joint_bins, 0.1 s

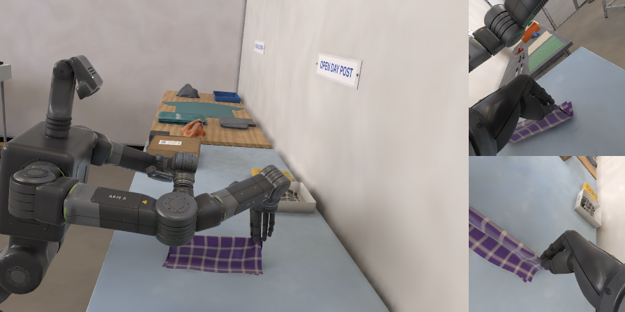R joints 93 12 -71 50 98 -82 -53, 615 -38 93, 0 -13 -99, 2 99 -13, 0, tips 14 40 125, 20 51 126, 4 49 125, -13 47 122, -28 49 109. L joints 72 30 -62 117 85 -67 -12, 379 -36 92, 0 -17 -99, 1 99 -17, 0, tips 14 -37 125, 23 -48 125, 4 -50 126, -12 -47 122, -28 -49 109. Torso joints 202. Base. Camera 368 -1181 674, 13 95 -28, 99 -11 10

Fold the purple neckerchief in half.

127 122 125 123 125 129 129 0 128 128 128 128 128 128 128 128 128 128 128 128 128 128 128 121 135 130 130 131 134 119 0 128 128 128 128 128 128 128 128 128 128 128 128 128 128 128 128 128 128 128
